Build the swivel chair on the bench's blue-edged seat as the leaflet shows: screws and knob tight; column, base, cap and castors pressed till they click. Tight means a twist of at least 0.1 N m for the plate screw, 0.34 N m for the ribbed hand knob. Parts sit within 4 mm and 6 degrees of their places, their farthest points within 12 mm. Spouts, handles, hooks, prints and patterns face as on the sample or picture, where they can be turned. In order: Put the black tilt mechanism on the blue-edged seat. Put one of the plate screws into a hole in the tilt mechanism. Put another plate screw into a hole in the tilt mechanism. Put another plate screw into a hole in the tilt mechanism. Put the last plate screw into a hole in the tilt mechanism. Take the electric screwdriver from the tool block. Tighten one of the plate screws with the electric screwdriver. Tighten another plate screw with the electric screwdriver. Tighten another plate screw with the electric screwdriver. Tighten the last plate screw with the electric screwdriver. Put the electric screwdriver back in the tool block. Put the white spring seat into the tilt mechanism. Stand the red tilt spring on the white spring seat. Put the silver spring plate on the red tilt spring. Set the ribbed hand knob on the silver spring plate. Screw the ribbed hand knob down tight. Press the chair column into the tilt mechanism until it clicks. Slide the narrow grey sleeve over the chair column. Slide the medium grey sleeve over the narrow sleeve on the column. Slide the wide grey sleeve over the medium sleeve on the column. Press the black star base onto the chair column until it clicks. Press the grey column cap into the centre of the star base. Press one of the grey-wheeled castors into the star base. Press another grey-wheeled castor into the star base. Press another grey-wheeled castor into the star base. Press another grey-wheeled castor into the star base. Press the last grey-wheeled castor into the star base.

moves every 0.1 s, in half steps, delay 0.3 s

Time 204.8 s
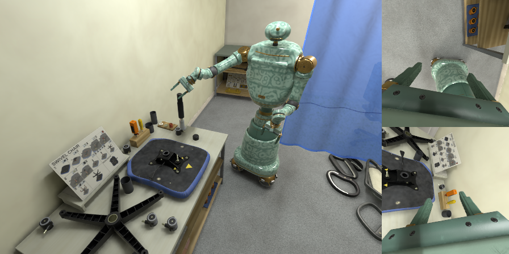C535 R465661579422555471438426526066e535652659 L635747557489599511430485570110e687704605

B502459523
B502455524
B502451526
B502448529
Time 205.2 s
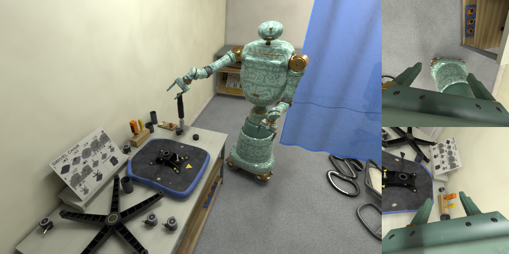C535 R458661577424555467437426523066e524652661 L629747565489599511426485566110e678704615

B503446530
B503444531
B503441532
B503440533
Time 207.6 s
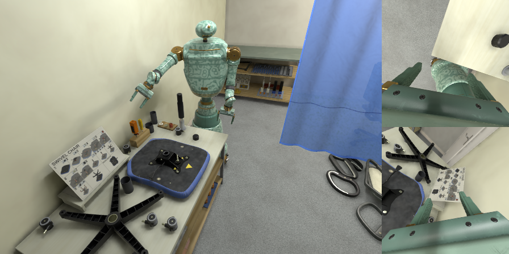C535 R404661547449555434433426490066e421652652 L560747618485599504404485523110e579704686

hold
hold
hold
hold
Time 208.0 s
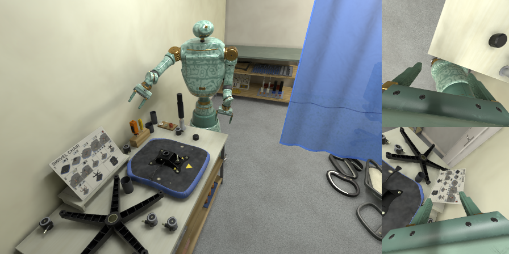C535 R402661545450555433434426489066e417652650 L557747619485599504403485521110e573704688

R496522541501526486500
R496546581504552472500
R492560602506560462500
R483566610507558457500
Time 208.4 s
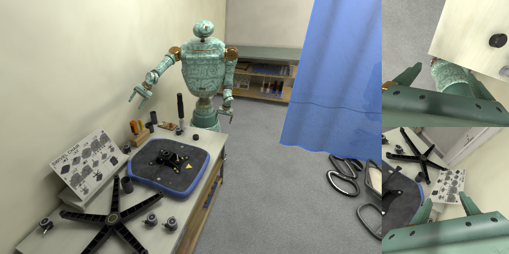C535 R402661546449556434433427490066e417652650 L557747619485599504403485521110e573704688

R470576608508548454500
R460584602507538452500
R451590591503528454500
R447594580498520457500e462540573
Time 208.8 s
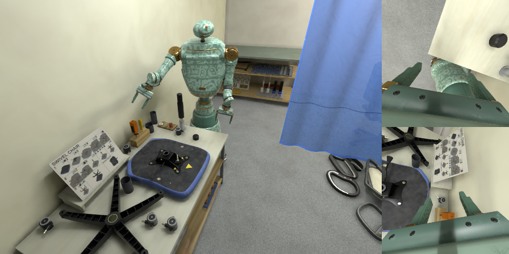C535 R400674568446573459416449519066e419663654 L557747619485599504403485521110e573704688

R443596568494512462500e457532581
R440596560491508466500
R442598555487504470500
R445592548486504476500
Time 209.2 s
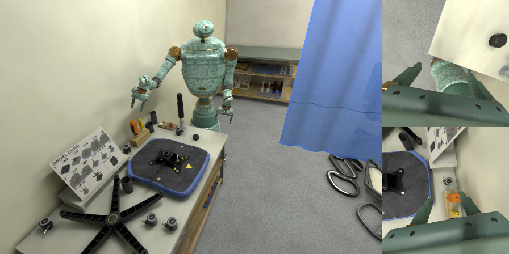C535 R389693585466588468409477534066e415673667 L557747619485599504403485521110e573704688

R464556530492502486500
R485518511
hold
hold
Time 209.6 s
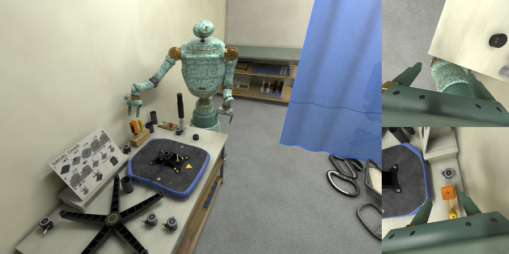C535 R377714596483591461408499538066e408679684 L557747619485599504403485521110e573704688

hold
hold
R502500499
R503500498
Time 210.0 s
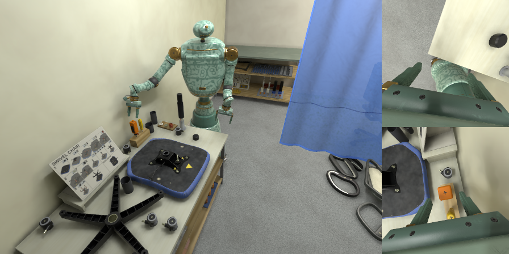C535 R376714597484591461408500538066e407679685 L557747619485599504403485521110e573704688

hold
R501500502
hold
hold
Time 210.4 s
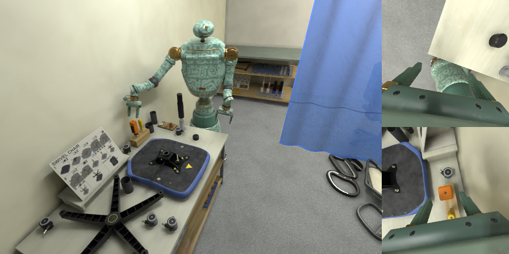C535 R377714596484591461408500538066e408679685 L557747619485599504403485521110e573704688

R494542490
R489586481503502501500
R489596477
R491578477
R494558485
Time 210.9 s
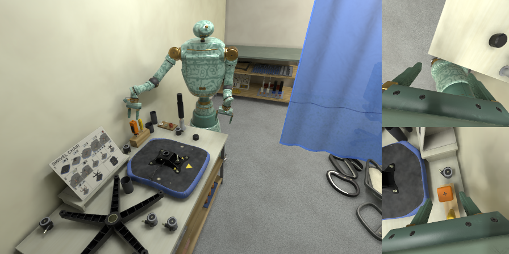C535 R376721595484591461408500538066e408679684 L557747619485599504403485521110e573704688

R497540490
R497520495
hold
hold
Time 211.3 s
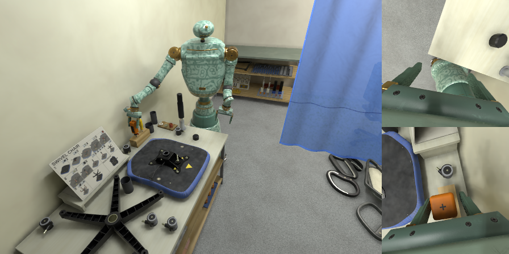C535 R374736591484591463408499539066e412679678 L557747619485599504403485521110e573704688

R500498500500500500460
R500498500500500500460
R500500500500500500460
R501500502500500500490
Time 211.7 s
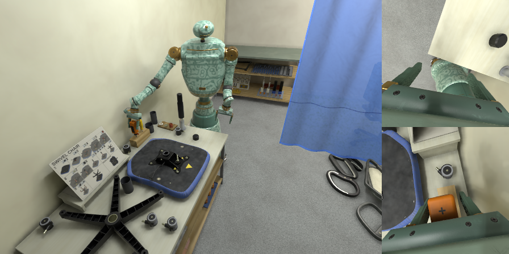C535 R374738591483591462408499539060e413679677 L557747619485599504403485521110e573704688

R501494502500500500490
R500472500500500500490
R500444500
R501428502
R501424502
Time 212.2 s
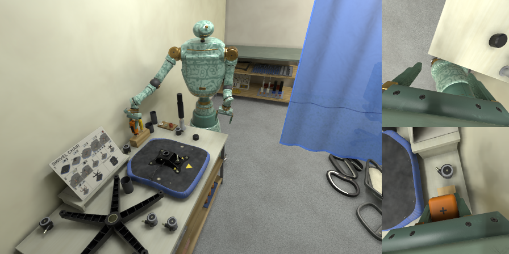C535 R374738591483591462408499539042e413679677 L557747619485599504403485521110e573704688

R500422500
R500422500
R500448500
R500478500
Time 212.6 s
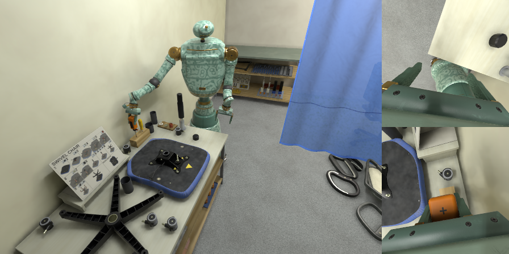C535 R374725591483591462408499539042e410678678 L557747619485599504403485521110e573704688

hold
hold
R539468519496516500500
R576442539492532502500
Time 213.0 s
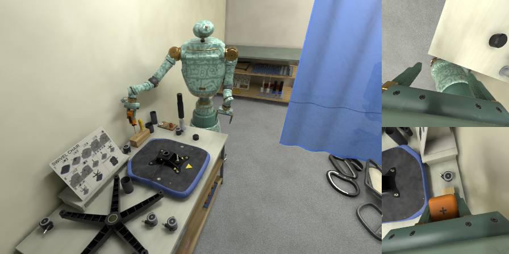C535 R374715590483591463408499539042e409676678 L557747619485599504403485521110e573704688

R592434555489536502500
R590438563487532498500
R584444569486526492500e541546538
R579446576485520490500
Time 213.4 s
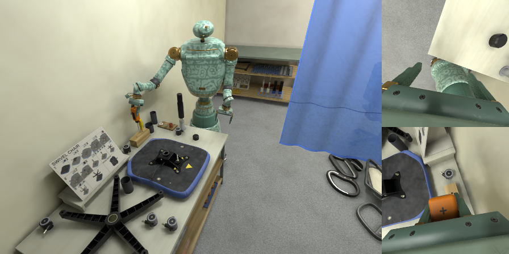C535 R384707596477589462415500552042e410680682 L557747619485599504403485521110e573704688

R578448582482516490500
R572452579481512488500
R544472551488506491500
R516490519
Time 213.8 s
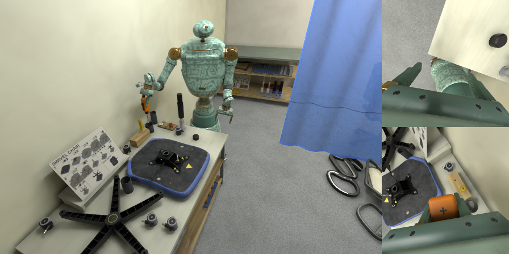C535 R401695611474586456425511566042e418690692 L557747619485599504403485521110e573704688

hold
hold
hold
B500503499
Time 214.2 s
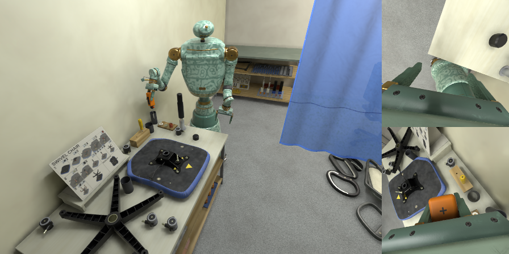C535 R409690620476584451429519567042e423695698 L557747619485599504403485521110e573704688

B501509498
B502515496
R505496501 B503522494
B504528493
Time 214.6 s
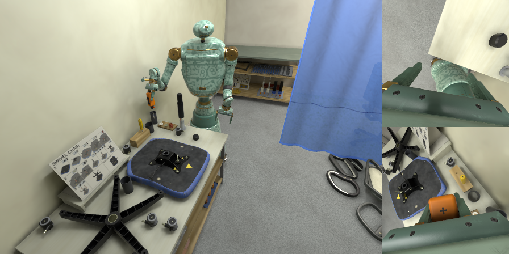C535 R409690620476584451429519568042e424695698 L557747619485599504403485521110e574704688

B504534491
B505539490
B506544489
B507549487
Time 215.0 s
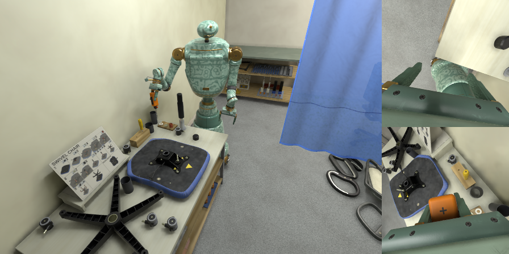C535 R417690619475584451430519569042e432695697 L565747616485599504404485523110e582704685

B507553486
B508557485
B508561484
B509563483
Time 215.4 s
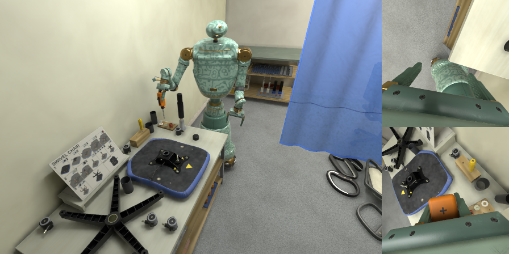C535 R433690617473584452433519571042e449695695 L581747609485599504405485526110e599704678

B509565483
B509566483
B509567482
B509568482
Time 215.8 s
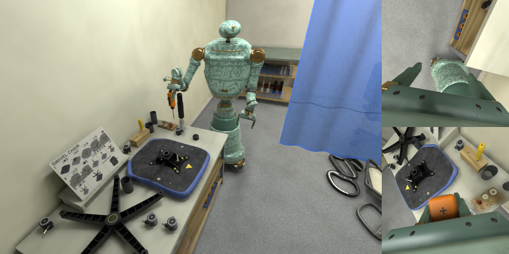C535 R454690614471584454436519574042e473695692 L601747599486599505406485531110e622704667

B509568482
B509567483
B509566483
B509564483
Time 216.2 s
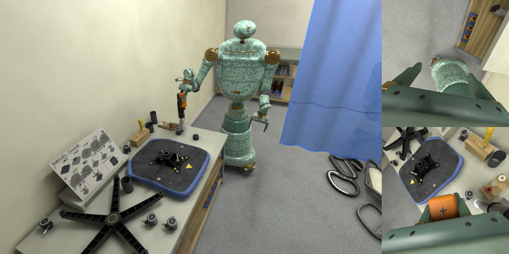C535 R477690610469584455440519578042e500695686 L623747586486599506408485536110e647704654

B509561484
B508557485
B507554486
B507550487
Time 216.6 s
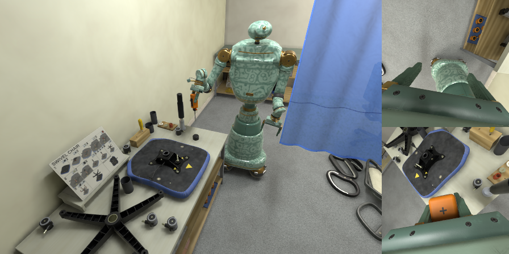C535 R498690604466584457444519581042e526695679 L643747573486599507410485540110e671704639

B506545488
B505539489
B504534491
B504529493
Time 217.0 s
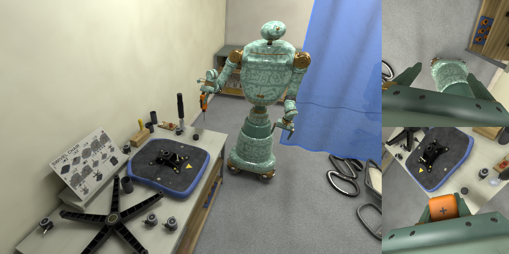C535 R516690599465584458447519583042e547695672 L659747562486599507412485544110e690704626

B503523494
B502516496
B501510498
hold
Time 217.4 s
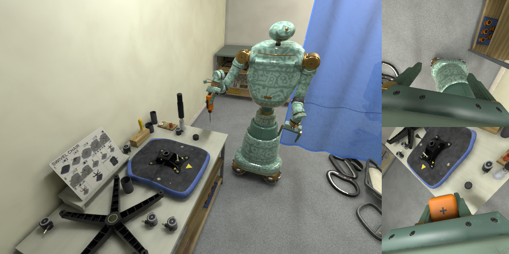C535 R526690595464584459450519584042e560695668 L669747555487599508413485546110e702704617

B501501499
B503500499
B505501499
B507502498
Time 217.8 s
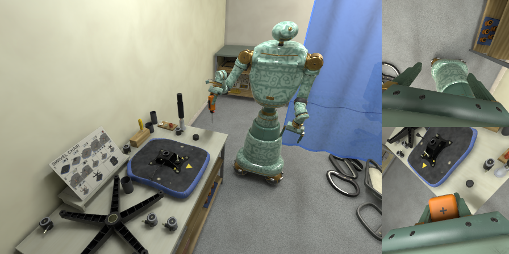C535 R529690594463584459450519585042e565695666 L671747553487599508413485547110e706704615

B509502497
B511503497
B513503497
B514503497
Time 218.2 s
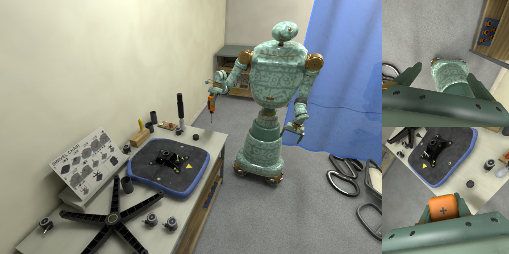C535 R528690593463584460451519585042e564695664 L670747551487599508413485547110e705704613

B516504496
B518505495
B520505495
B521505495
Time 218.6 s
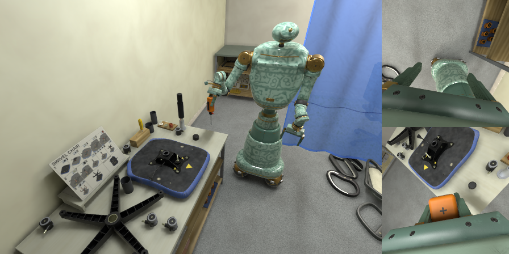C535 R526690588463584460451519585042e563695660 L668747545487599508414485548110e704704607

B523505494
B524506493
B526506493
B527507493
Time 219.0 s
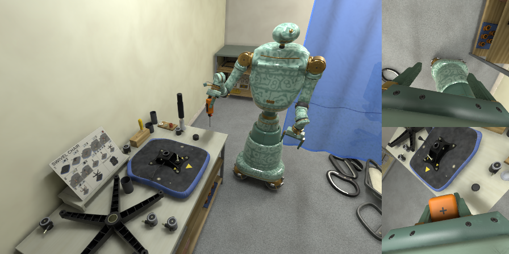C535 R524690582462584461453519586042e562695653 L665747536487599508414485549110e702704598

B528507493
B529507493
B531507492
B532508492
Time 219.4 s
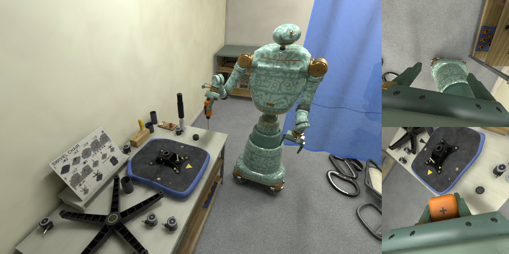C535 R520690573461584461455519587042e560695644 L660747525487599508415485551110e699704586

B532508492
B533508491
B534508491
B534508491
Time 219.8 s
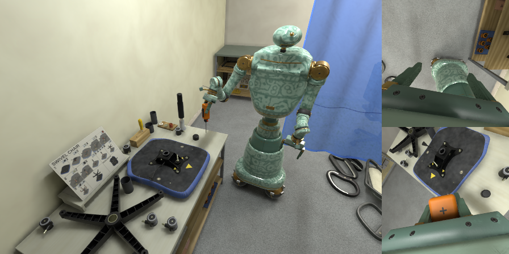C535 R516690563461584462457519588042e557695633 L654747512487599509417485553110e694704572

B535509491
B535509491
B536509491
R500498500 B535508491
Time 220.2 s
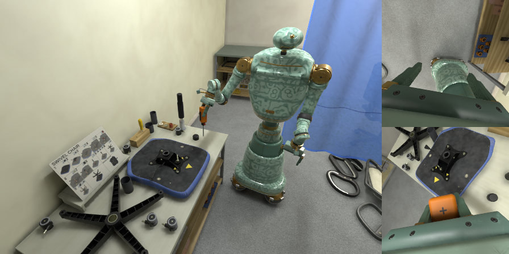C535 R510690553460584463459519589042e554695622 L648747497488599509418485555110e689704557

B535508491
B535508491
B535509491
B535509491
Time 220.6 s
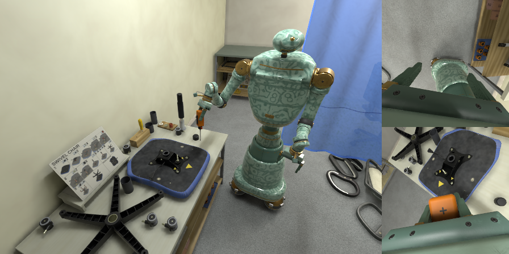C535 R505690541459584464461519590042e550695609 L641747482488599509420485558110e684704541

B535509491
B534508491
B533508491
B533508492
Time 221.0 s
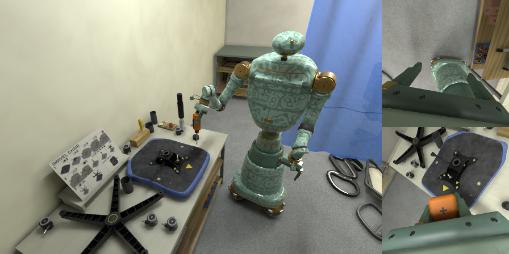C535 R499690531458584466464519591042e546695597 L633747468488599510421485560110e678704525

B532508492
B531507492
B530507492
B529507493
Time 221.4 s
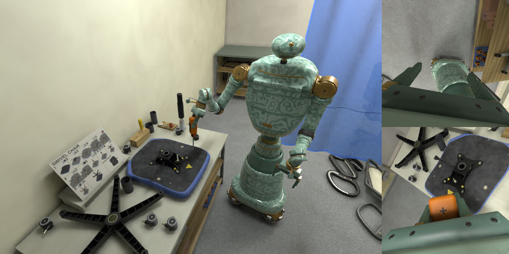C535 R493690520457584467466519592042e542695586 L626747454488599510423485562110e672704510

B527507493
B526506493
B525506493
B523506494
